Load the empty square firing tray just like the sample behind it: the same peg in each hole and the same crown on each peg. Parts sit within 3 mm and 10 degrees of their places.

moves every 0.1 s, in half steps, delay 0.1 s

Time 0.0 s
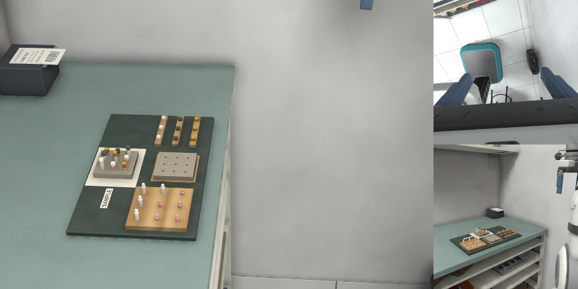C536 R568625540501600499526500596110e612552460

hold
B504500500
B514500500
B523500500
B527500500
B525500500
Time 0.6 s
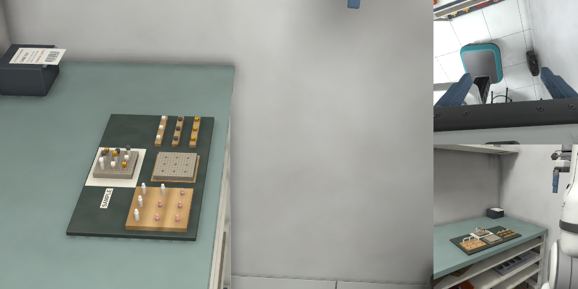C536 R561625542501600499526500596110e607552461

B515500500
hold
hold
hold
hold
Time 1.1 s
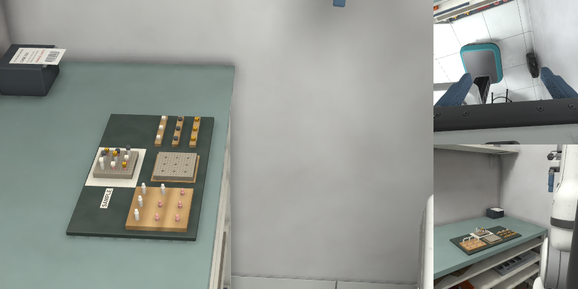C536 R556625543501600499526500596110e600552463

hold
hold
hold
R496502499
R478508491500498500500
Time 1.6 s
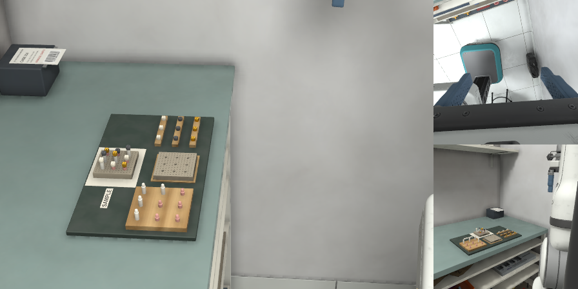C536 R556625543501600499526500596110e600552463

R457516482
R431526474500496500500
R415532467500494500500
R408534463500494500500
R407534462500494503500
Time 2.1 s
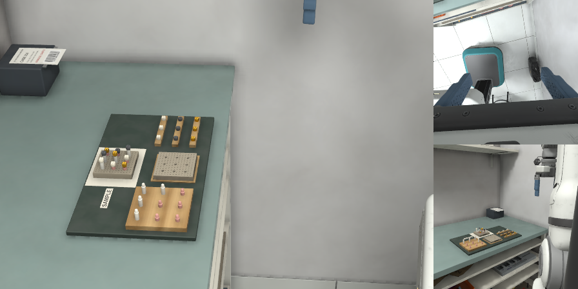C536 R540631537501600500523500597110e596553465

R407534462500494503500
R408534463499494501500
R408536463499494501500
R408536463500494500500
R407534462501492501500
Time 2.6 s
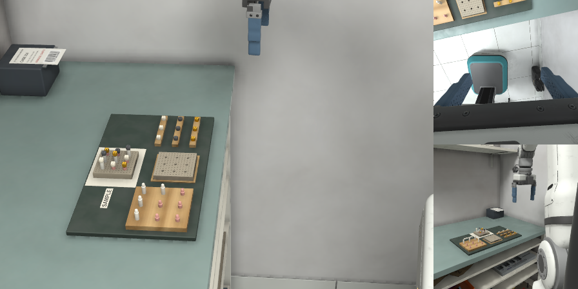C536 R515641527501600500517500598110e584556469

R407534462500492503500
R408536463499494501500
R408536463499494501500
R408534463499494501500
R413532465501494501500
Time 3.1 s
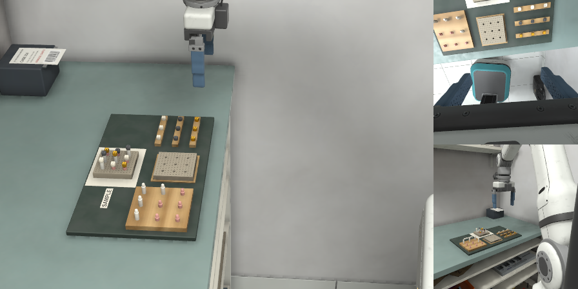C536 R489651517501600500511500599110e567563472

R427528470501496501500
R445522476499496501500
R473510488499498501500
R491502497
hold
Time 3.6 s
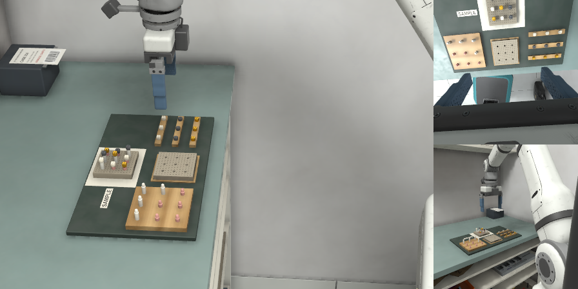C536 R474656511501600500508500600110e555570473

hold
R505512489500500500460
R510524471500500500460
R514538458500500500460
R515548451500500500460
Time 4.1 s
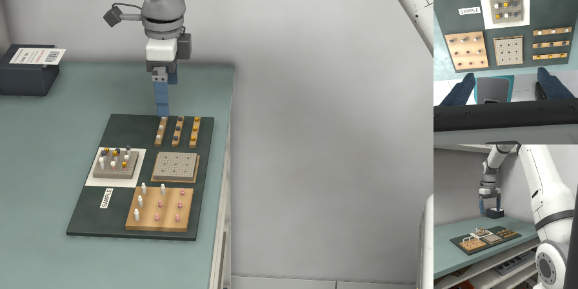C536 R476660506500600500508500600096e555570472

R517556450500500500460
R515558451500500500460
R514560456500500500460
R513564460500498500460
R512568464500500500460
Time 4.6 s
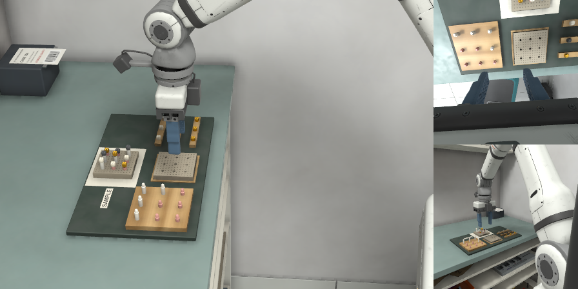C536 R480676494500600500508500600051e555569467

R510568469500500500466
R509556478
R505542486
R501522493
hold
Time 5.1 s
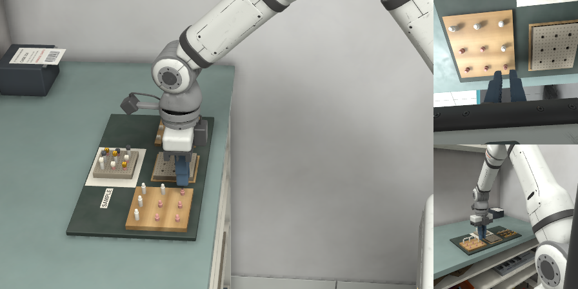C536 R482691487500600500507500600012e550572466

R501500501
hold
hold
hold
R499516501500500500505
R496532502
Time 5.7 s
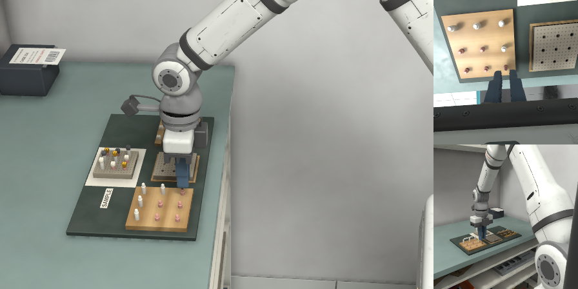C536 R482691487500600500507500600012e549572466

R497534500
R500522500
R503510500
hold
hold
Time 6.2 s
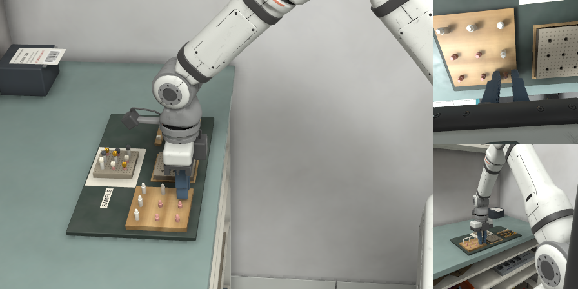C536 R482698488500600500507500600017e546575467

hold
hold
hold
R500500500500500500490
hold
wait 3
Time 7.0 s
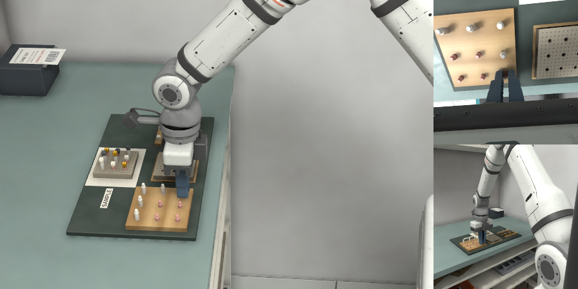C536 R481698488500600500507500600008e546575467

hold
R500498500500500500497
hold
hold
hold
R500476500
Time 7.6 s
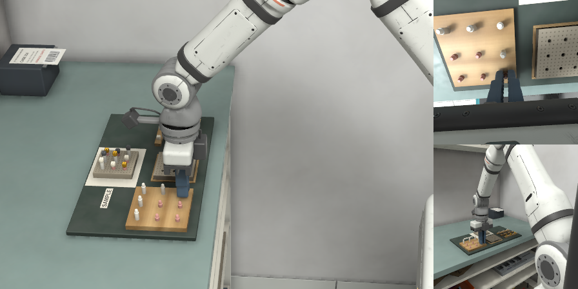C536 R481698488500600500507500600007e546575467

R500454503
R494454519
R487468540
R479482560
R476490573
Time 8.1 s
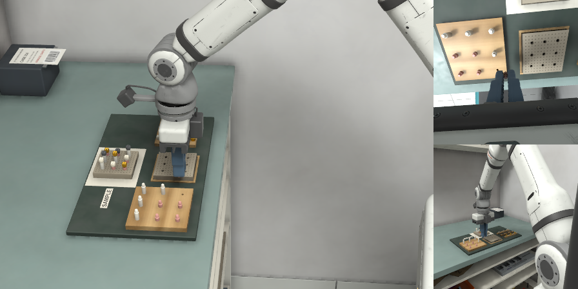C536 R479689494500600500507500600007e549573468

R473498576
R474508574
R477522569
R481532559
R488524533
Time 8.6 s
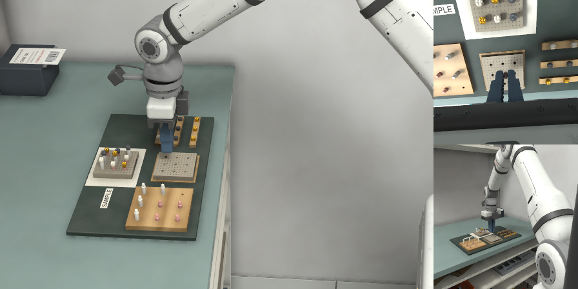C536 R473691513501600500507500600007e544581478

R498508511
hold
hold
R500506500
R501510499
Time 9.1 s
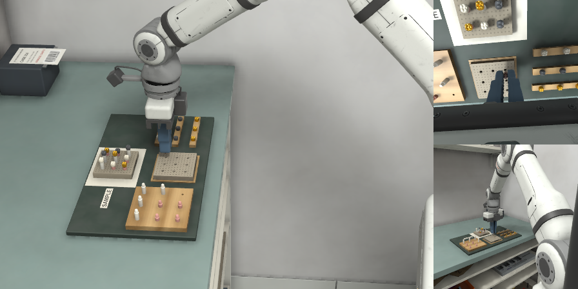C536 R472693516500600500507500600007e542584481

R501512499
R500512500
R500512500
R500512500
hold
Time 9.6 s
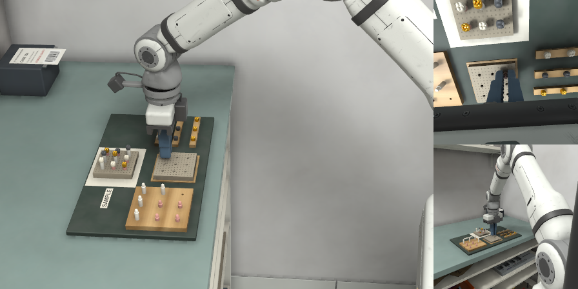C536 R472697516500600500507500600007e541585481

hold
hold
R500500500500500500505
hold
hold
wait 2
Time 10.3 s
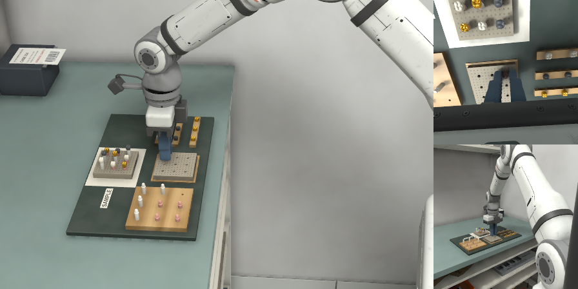C536 R472697516501600500507500600012e540586482

hold
R500476500
R501454496
R501454473
R500470448
R499484422
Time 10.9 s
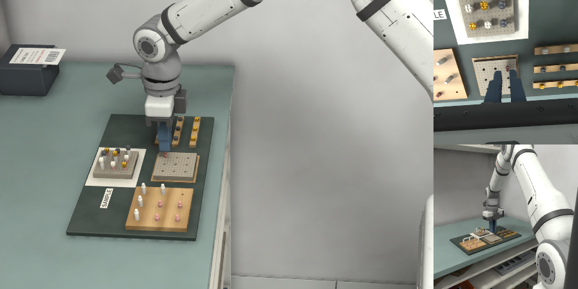C536 R472690514500600500507500600012e543582479

R500490407
R501498400
R500506401
R500512409
R499516425
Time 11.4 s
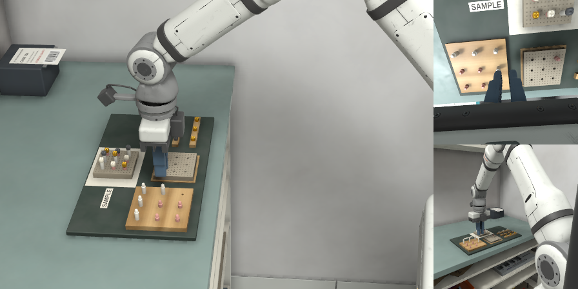C536 R472689489500600501507499600012e544577467

R500512456
hold
hold
R501498501499500501500
hold
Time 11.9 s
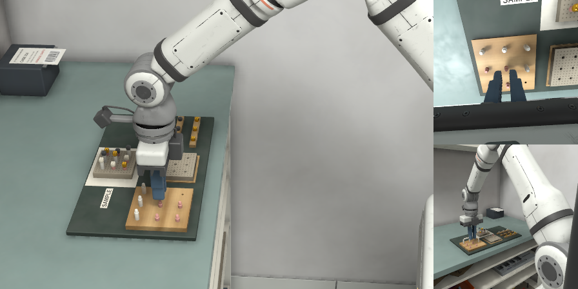C536 R472691479500600501507499600012e544576462

hold
R499516501500500500505
R499532501
R501534501
R501524501
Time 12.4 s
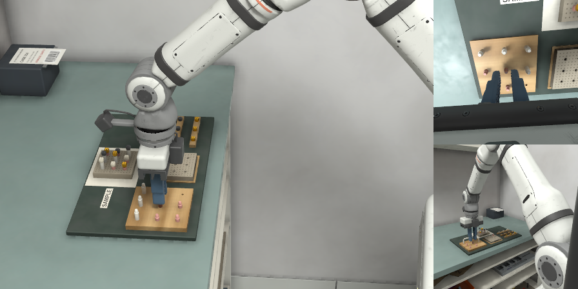C536 R472694479500600500507500600017e542577463

hold
R500504500
hold
hold
R500498500500500500490
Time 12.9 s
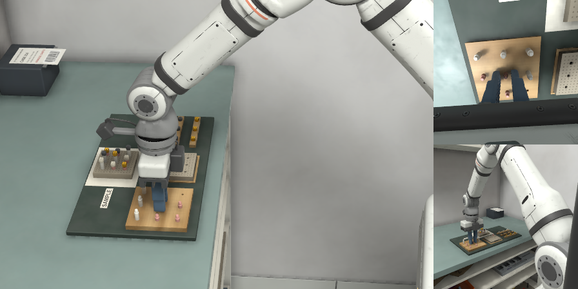C536 R472698479500600500507500600017e541579463

hold
hold
hold
hold
R500500500500500500497
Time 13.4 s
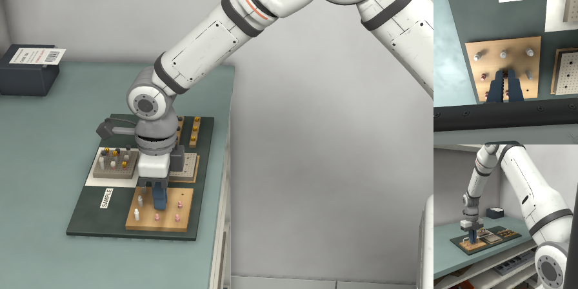C536 R472697479500600500507500600007e541579463

hold
hold
R501476499
R502454504
R505452524
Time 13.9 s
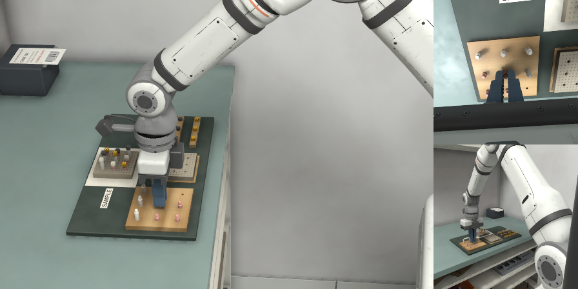C536 R472694479500600500507500600007e542578463

R509466549
R512482575
R517496587
R517512584
R512522572
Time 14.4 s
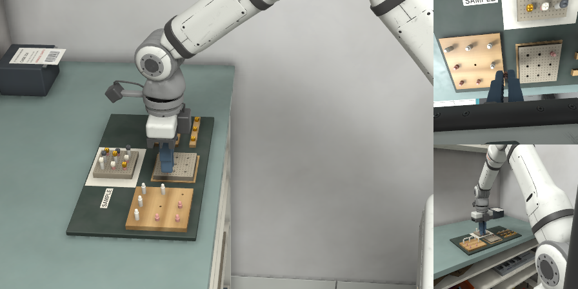C536 R475689496500600500507500600007e546576469

R507522545
R505516518
R502508504
hold
hold
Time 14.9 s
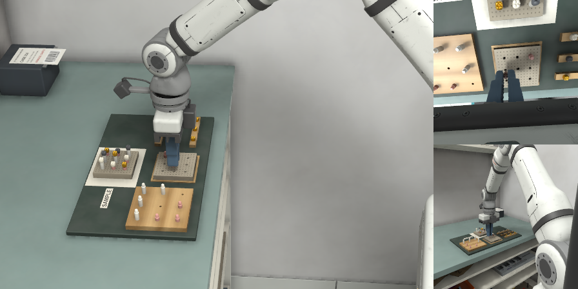C536 R476693505500600500507500600007e545579475

hold
R501504499
R501510499
R501514499
R500514500
R500514500
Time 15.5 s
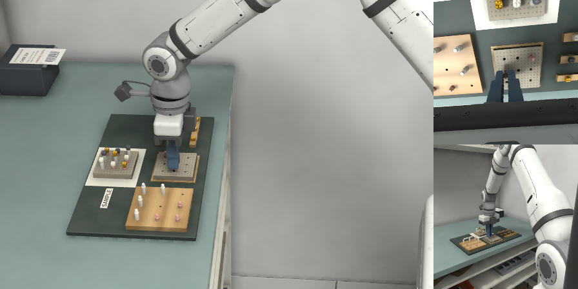C536 R476695505500600500507500600007e544579475

R500510500
R500506500
hold
hold
R500500500500500500505
hold
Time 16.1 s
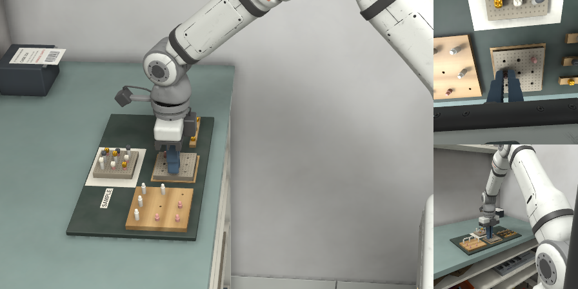C536 R476697505500600500507500600007e543580476

hold
hold
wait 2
R500478500
R501456496
R505456474
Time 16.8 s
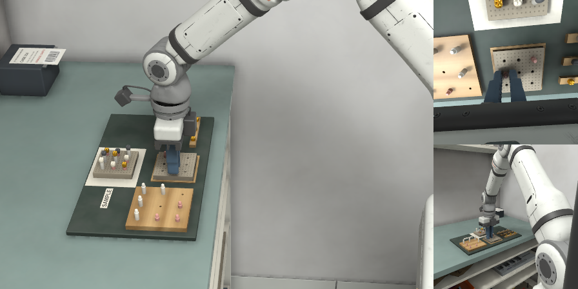C536 R476696505500600500507500600012e544580475

R510470446
R513486422
R515496408
R515508410
R512514423
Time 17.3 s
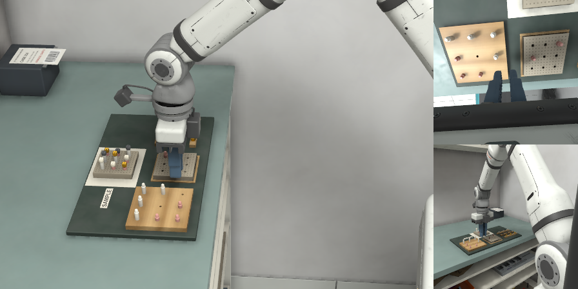C536 R479689489500600500507500600012e549573466

R508512456
R502504486
hold
hold
R501516501500500500505
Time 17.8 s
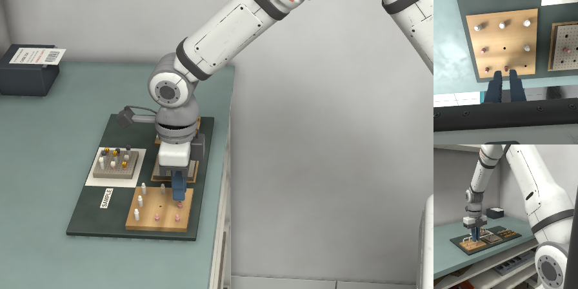C536 R481691478500600500507500600012e549572462

R501532501
R500534503
R500524500
R500510500
hold
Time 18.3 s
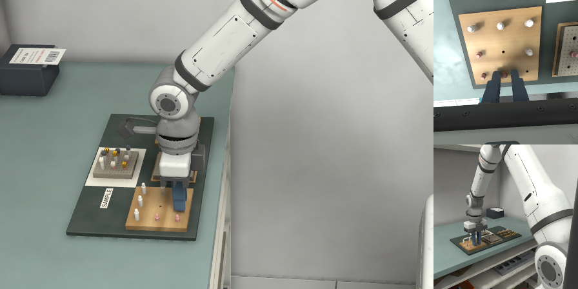C536 R481697479500600500507500600017e546574463

hold
hold
R500500500500500500490
hold
hold
hold
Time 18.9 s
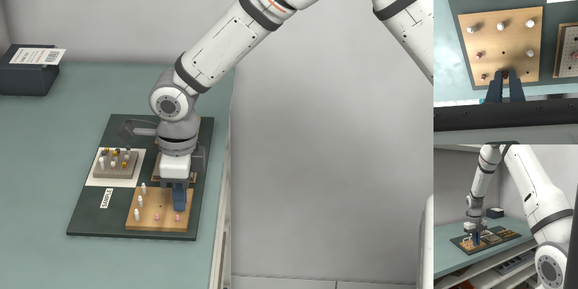C536 R480698479500600500507500600008e546574463

hold
R501500499500500500497
hold
hold
R500476500
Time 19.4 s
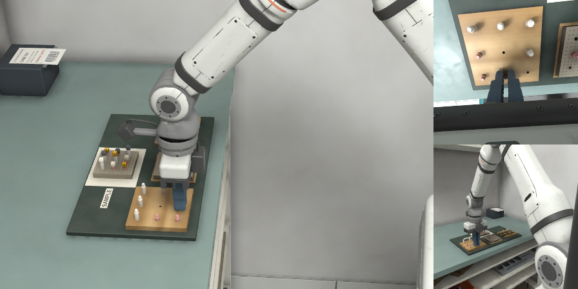C536 R481698479500600500507500600007e546574463

R502454504
R499452524
R495466550
R491480577
R492490594
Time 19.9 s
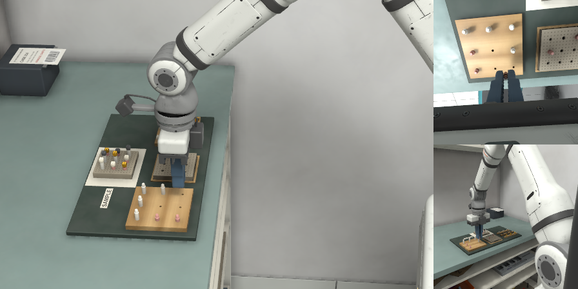C536 R480688486500600500507500600007e550572464

R492498599
R491506598
R492516588
R495522575
R497522547
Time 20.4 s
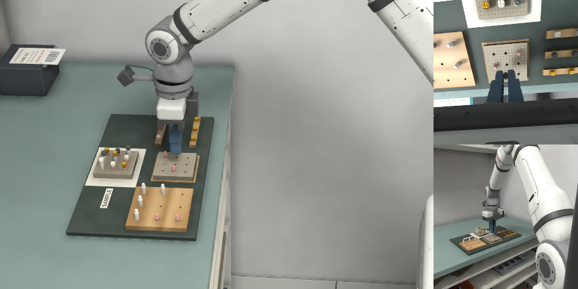C536 R478690511500600500507500600007e547578477

R498518520
hold
hold
hold
R501506499
R501512499
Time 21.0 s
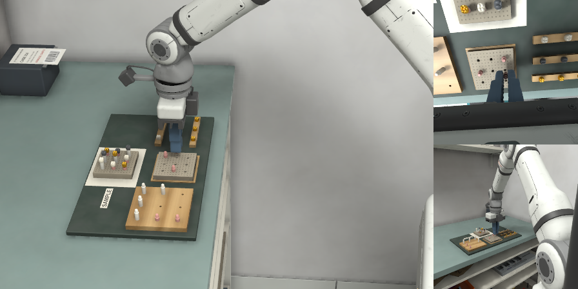C536 R477693516500600500507500600007e545581481

R500514500
R500512500
R500512500
R500512500
hold
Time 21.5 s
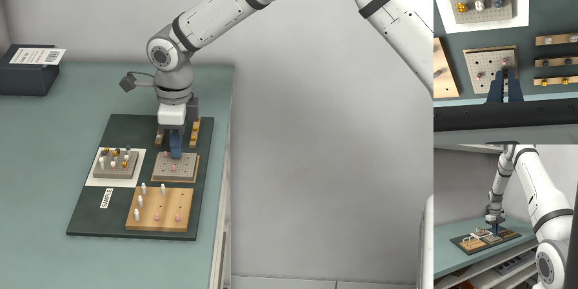C536 R477696516500600500507500600007e544582481

hold
R500502500500500500505
hold
hold
hold
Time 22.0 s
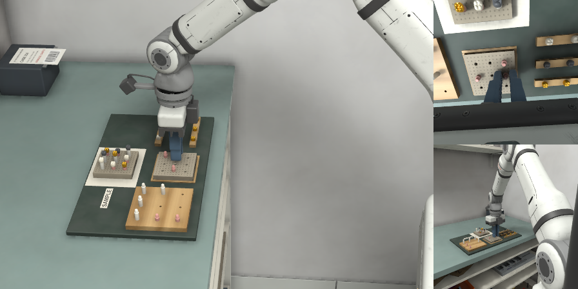C536 R477697516500600500507500600012e543583481

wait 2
R501476499
R501454496
R502454474
R503470450
R503482426
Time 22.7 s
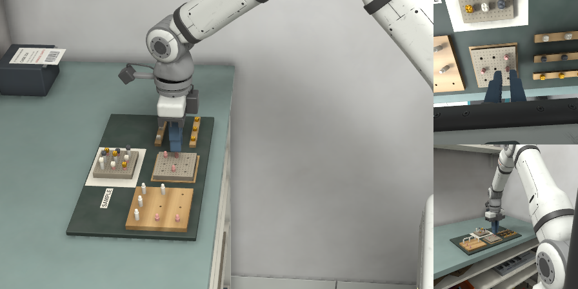C536 R478690513500600500507500600012e546579479

R505490409
R507494402
R507498402
R505504404
R507506405
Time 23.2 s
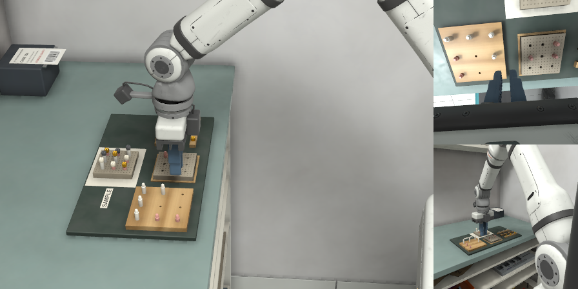C536 R479688490500600501507499600012e549573467

R506512412
R505516428
R503512459
R501504487
hold
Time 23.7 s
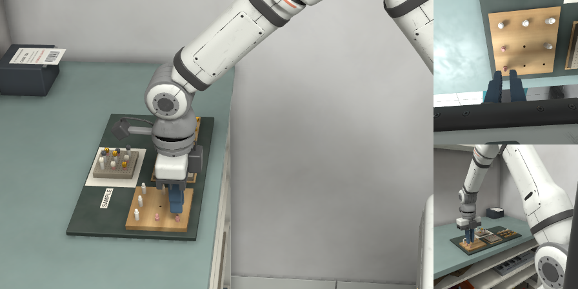C536 R480691469500600501507499600012e549571457

hold
R500518500499500499505
R500532503
R500532503
R500522500
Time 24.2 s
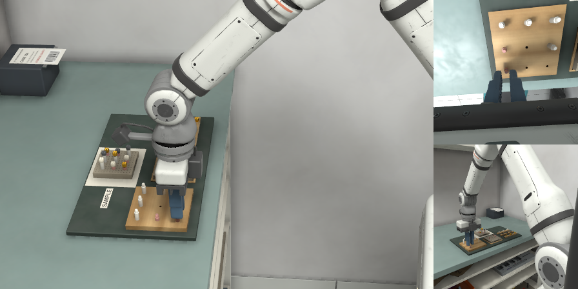C536 R480694470501600500507500600014e547573458

R500510500
R500504500
hold
hold
hold
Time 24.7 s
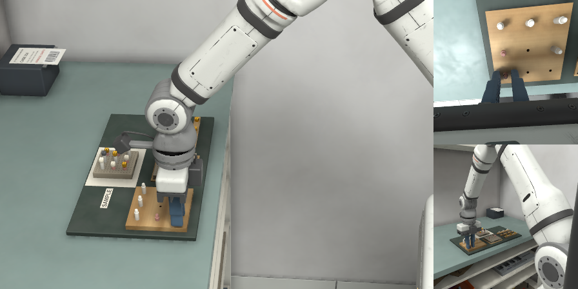C536 R480698470501600500507500600017e545574458

hold
R500498500500500500490
hold
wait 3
R500500500500500500497
hold
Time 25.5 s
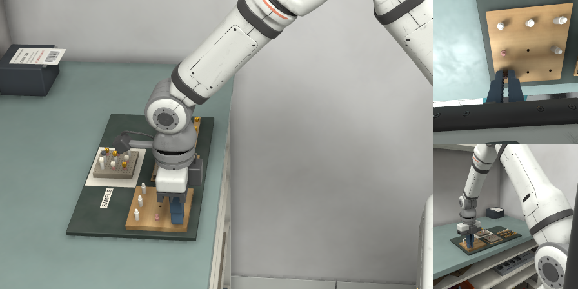C536 R480697470501600500507500600007e545574458

hold
R500476500
R502454504
R502452524
R503466547
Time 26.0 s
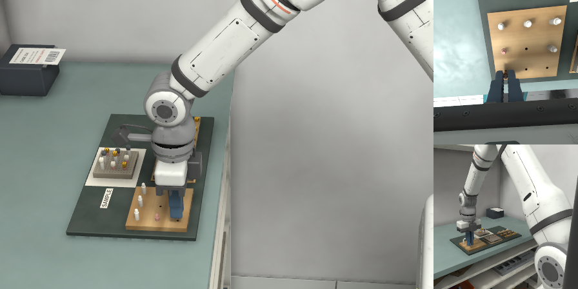C536 R480693470500600500507500600007e548572458

R502480571500500500500
R504490586
R506500593
R504506592
R504514583
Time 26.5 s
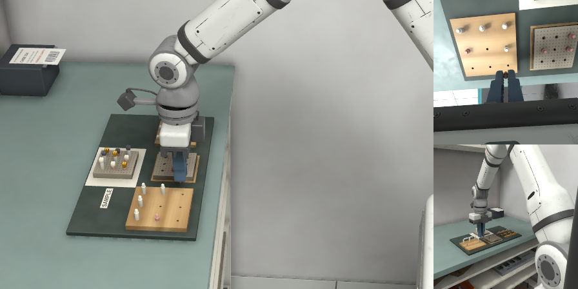C536 R481688489500600499507500600007e550572467

R505522571
R504524542
R501518517
R500508503
hold
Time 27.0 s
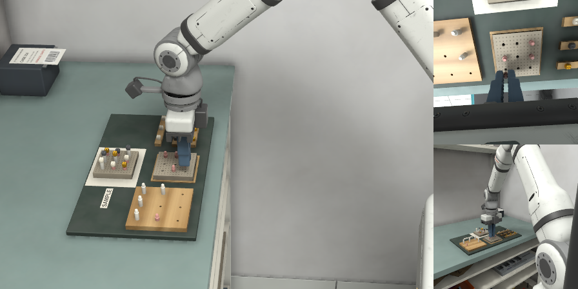C536 R482693504500600499507501600007e548576475

hold
hold
R500504500
R500510500
R500514500
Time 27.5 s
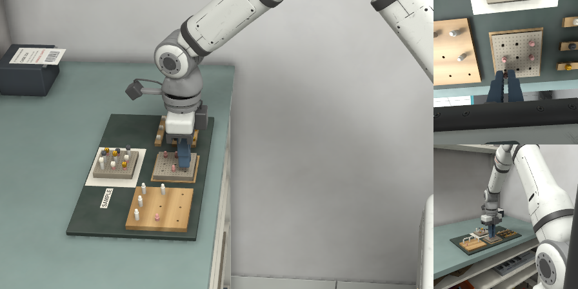C536 R482694504500600500507500600007e548576475

R501514499
R501512499
R500510500
R499506501
hold
